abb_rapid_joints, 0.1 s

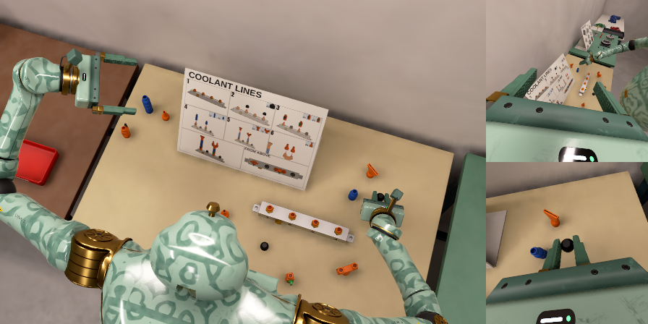R joints 29 56 -58 94 24 -38 -114, 524 -340 68, 73 7 -68, 10 -99 1, 23. L joints 36 73 -3 104 -74 86 -75, 432 317 512, 36 -86 -35, -93 -34 -13, 110. Torso joints 434. Base. Camera -109 -152 1663, 36 13 -93, 31 -95 -1
T_ROB_R: MoveAbsJ [29.4,55.7,-57.5,94.3,23.8,-38.3,-113.5], vmax, fine, tool0;
T_ROB_R: g_MoveTo 23.4;
T_ROB_L: MoveAbsJ [35.8,72.8,-2.5,104.0,-73.8,85.5,-75.5], vmax, fine, tool0;
T_ROB_L: g_MoveTo 110.0;
Set_torso [434.0];
Set_base [0.0,0.0,0.0];

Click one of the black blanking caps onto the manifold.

T_ROB_R: MoveAbsJ [24.2,59.1,-56.8,105.6,20.0,-42.0,-109.6], vmax, fine, tool0;
T_ROB_R: g_MoveTo 0.0;
T_ROB_L: MoveAbsJ [35.8,72.9,-2.5,104.0,-73.8,85.5,-75.4], vmax, fine, tool0;
